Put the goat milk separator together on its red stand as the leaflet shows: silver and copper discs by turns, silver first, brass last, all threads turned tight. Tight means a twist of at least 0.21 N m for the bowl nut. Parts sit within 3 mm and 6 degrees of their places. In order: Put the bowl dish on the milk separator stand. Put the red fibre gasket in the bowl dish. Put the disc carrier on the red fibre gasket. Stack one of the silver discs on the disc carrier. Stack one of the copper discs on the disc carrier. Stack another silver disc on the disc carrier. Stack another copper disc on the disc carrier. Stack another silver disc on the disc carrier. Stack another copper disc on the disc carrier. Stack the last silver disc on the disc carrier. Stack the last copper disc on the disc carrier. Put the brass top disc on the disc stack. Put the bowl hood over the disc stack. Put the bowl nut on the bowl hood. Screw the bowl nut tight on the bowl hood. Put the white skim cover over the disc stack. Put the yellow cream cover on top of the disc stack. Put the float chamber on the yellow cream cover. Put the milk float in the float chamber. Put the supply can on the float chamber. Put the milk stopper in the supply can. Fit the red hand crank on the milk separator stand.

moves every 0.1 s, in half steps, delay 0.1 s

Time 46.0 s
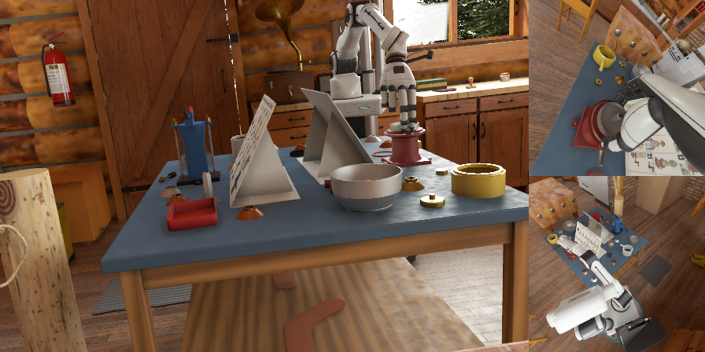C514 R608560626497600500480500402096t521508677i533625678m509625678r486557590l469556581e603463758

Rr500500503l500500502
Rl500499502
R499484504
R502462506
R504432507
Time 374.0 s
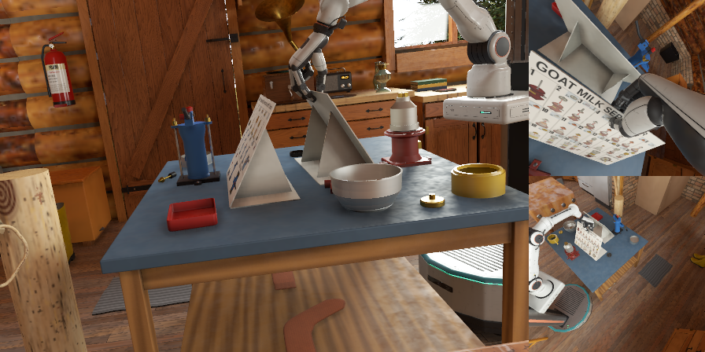C514 R539532635520596518402521496003t521555676i534577678m509581678r486561579l469559572e652446671

Rt501488500i500514500m500511500
Rt501489500i500512500r500497508l501497507
Rr500498506l501498505
Rt500497500l502497505
Rr500500503l501498504
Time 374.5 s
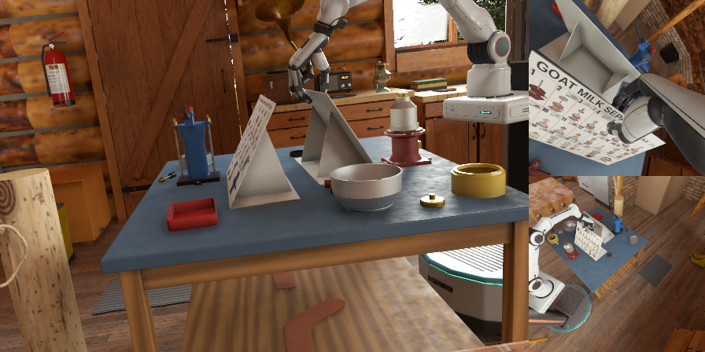C514 R539532635520596518402521496028t522542676i533592678m509592678r486558587l470555579e652446671

hold
Rr500500503l500500502
Rr500500503l500501502
Rr500500503
Rl501501502
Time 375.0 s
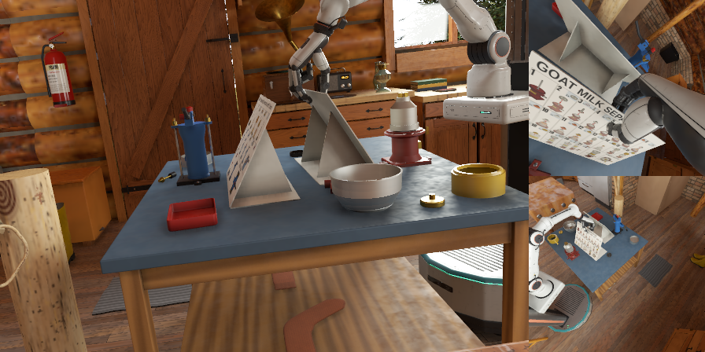C514 R539532635520596518402521496029t521541676i533592678m509592678r486558592l469555584e652446671

R500494500r500499502
R494476499
R486456497
R480438494
R485434494499498502500t500496500i500504500m500504500
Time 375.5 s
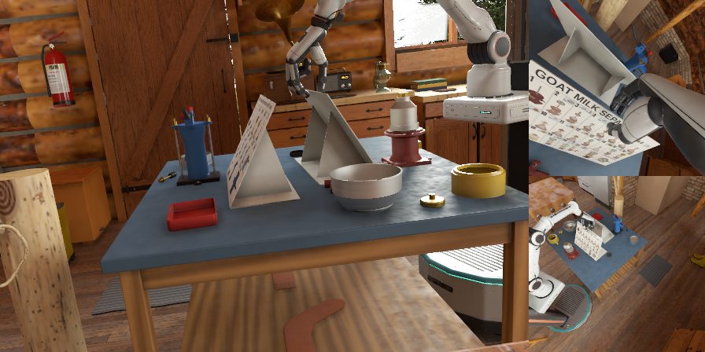C514 R536524634520596518402521496029t521541676i533592678m509592678r486557594l470555585e650448670

R516444504495494504500t500490500i500510500m500510500
R552458513492488507500t500486500i500514500m500514500
R572468517491484509500t500484500i500516500m500516500
R582482520488482510500t500483500i500516500m500516500
R586496522488482510500t500483500i500516500m500516500
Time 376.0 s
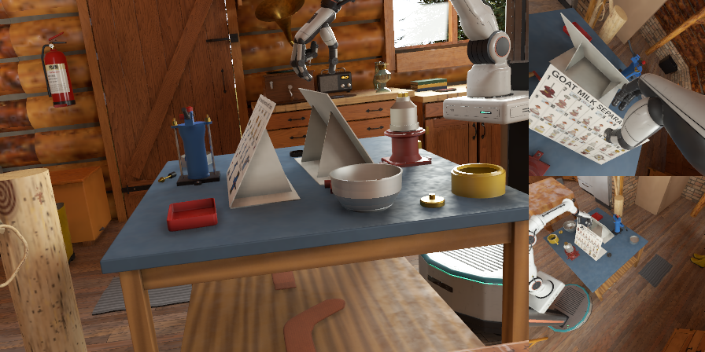C514 R548513636511598513402513483071t521521676i534613678m509613678r486557594l470555585e667433679

R594502524486482509500t500483500i500517500m500516500
R604506525485480508500t500483500i500517500m500517500
R597506525485480508500t500483500i500516500m500517500
R580506523486482506500t500484500i500516500m500517500
R546504515t500489500i500509500
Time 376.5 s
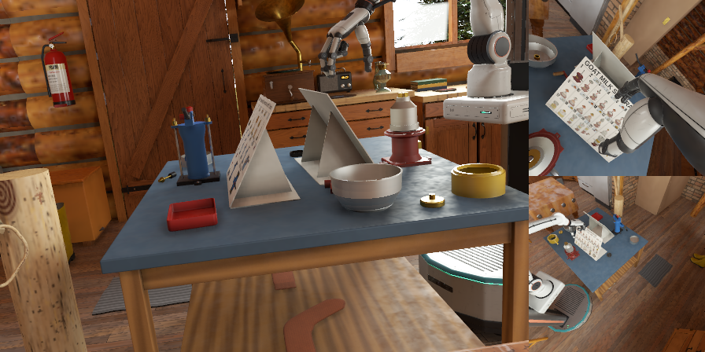C514 R571515641500600503406501466123t521495676i534639678m509639678r486557594l470555585e691423689

R519502507496496498500i500504499
hold
R500498500
hold
hold
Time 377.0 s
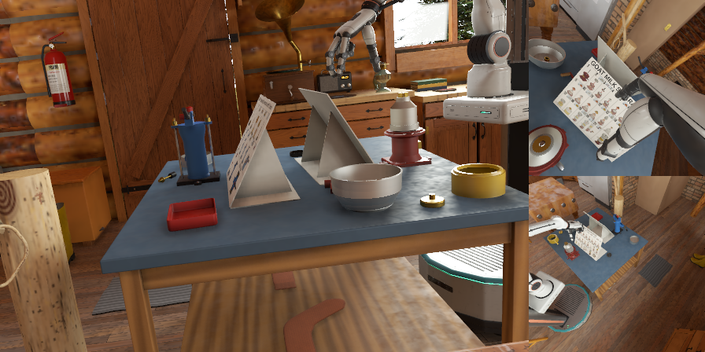C514 R575515642500600500407500463135t521487676i533641679m509646678r486557594l470555585e698422692

B500499499
B499495498
B497488498
B495481497
B493473495
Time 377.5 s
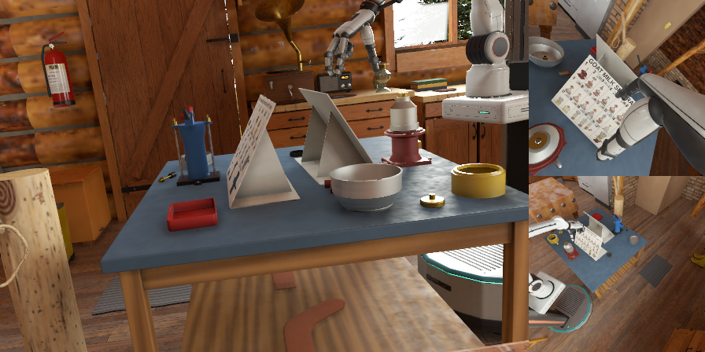C514 R574515646500600500407500463135t521487676i533641679m509646678r486557594l470555585e697422695

B492467494
B490460493
B489454491
B487449490
B486445490
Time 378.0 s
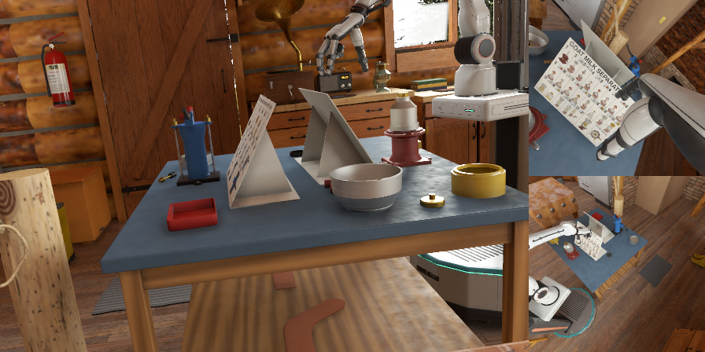C514 R570515672500600500406500466135t521487676i533641679m509646678r486557594l470555585e694422715

B485440489
B484436488
B483434488
B482432487
B482432487
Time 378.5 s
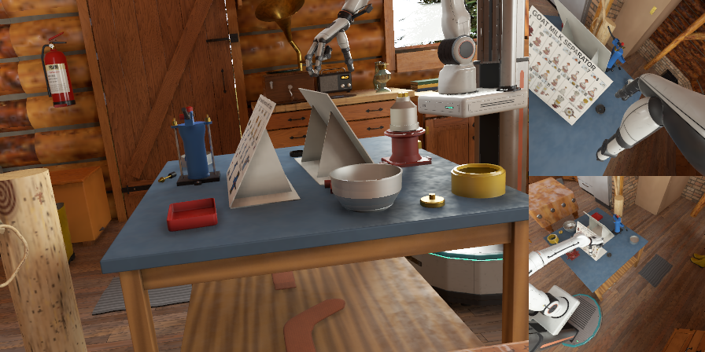C514 R564515713500600500405500470135t521487676i533641679m509646678r486557594l470555585e691422750

B483432487
B483433488
B483432488
B483434488
B484439488
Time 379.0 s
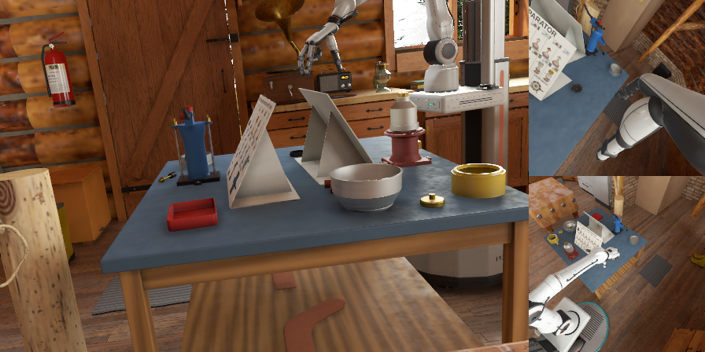C514 R560515764500600500403500475135t521487676i533641679m509646678r486557594l470555585e689422798

B485442489
B487446490
B488452491
B489457492
B491464493
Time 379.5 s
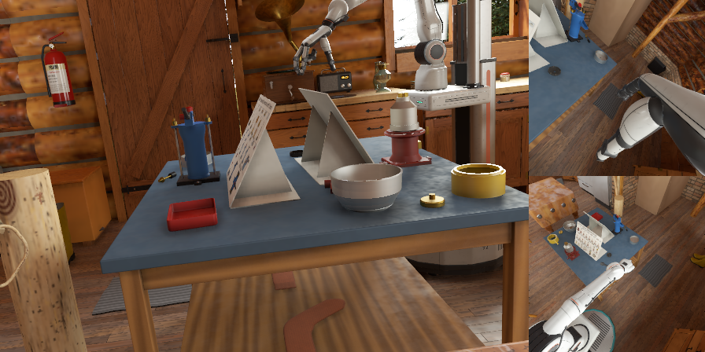C514 R559515797500600500402500479135t521487676i533641679m509646678r486557594l470555585e688422823

B492470494
B494477495
B496483497
B498491499
hold
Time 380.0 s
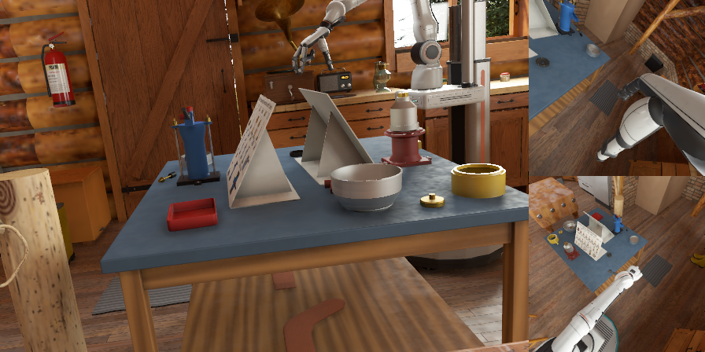C514 R559515813500600500402500480135t521487676i533641679m509646678r486557594l470555585e689422840

hold
hold
hold
hold
B500500498
B500500493
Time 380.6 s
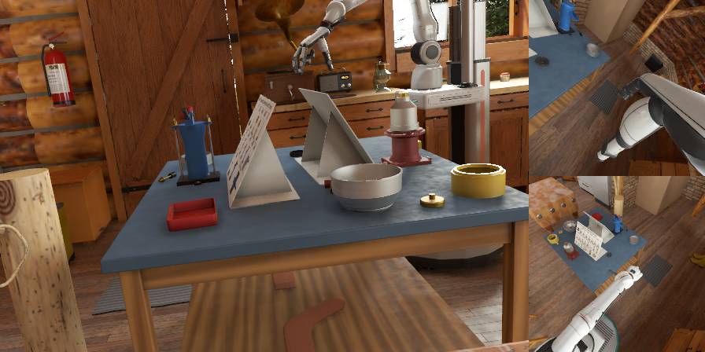C514 R559515813500600500402500481135t521487676i533641679m509646678r486557594l470555585e689422840

B500500487
B500500481
B500500476
B500500470
B500500465
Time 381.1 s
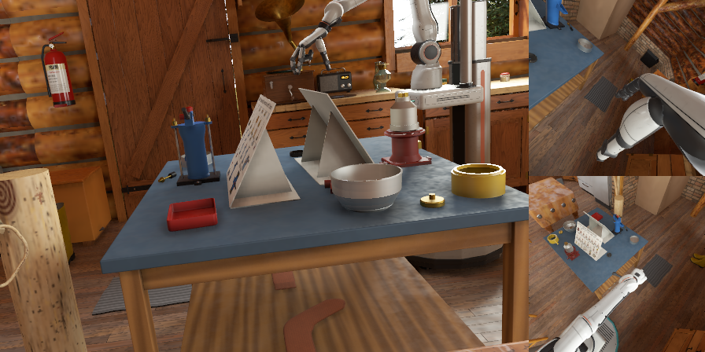C514 R557515826500600500401500488135t521487676i533641679m509646678r486557594l470555585e689422842

B500500460
B500500455
B500500450
B500500445
B500500440
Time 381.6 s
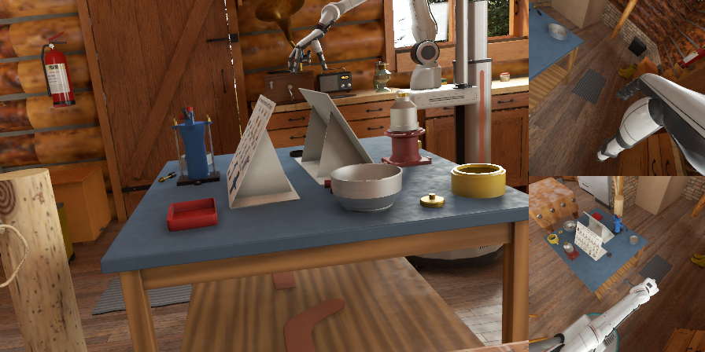C514 R556515851500600500400500504135t521487676i533641679m509646678r486557594l470555585e688422846

B500500437
B500500433
B500500430
B500500427
B500500425
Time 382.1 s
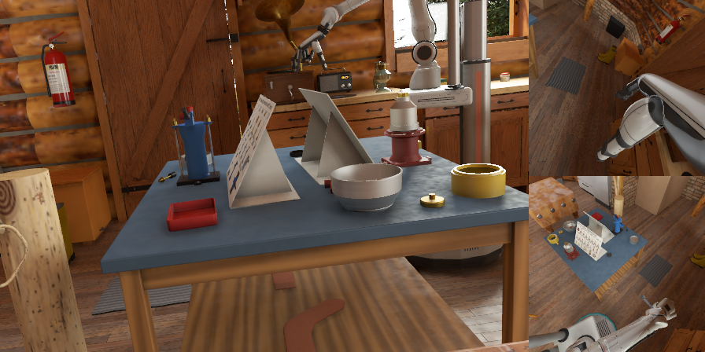C514 R564515895500600500405500532135t521487676i533641679m509646678r486557594l470555585e690422854

B500500421
B500500420
B500500419
B500500416
B500500415
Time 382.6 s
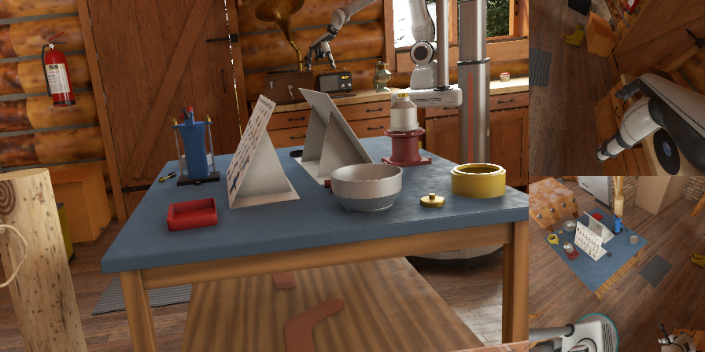C514 R586515939500600500419500559135t521487676i533641679m509646678r486557594l470555585e694422861

B500500415
B500500414
B500500415
B500500416
B500500416
